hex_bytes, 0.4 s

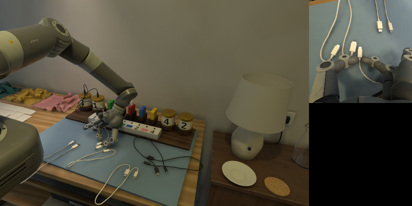R -240 607 762, -43 84 -32, -71 -10 70, 5, tips 0 -17 158, 30 120 161, 0 11 160, -30 120 161. Base. Camera 627, 2 45 89, 100 -4 0

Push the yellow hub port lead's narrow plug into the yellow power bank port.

800800800800800800FFF8008067F280078884E8008008008007A2845800800800
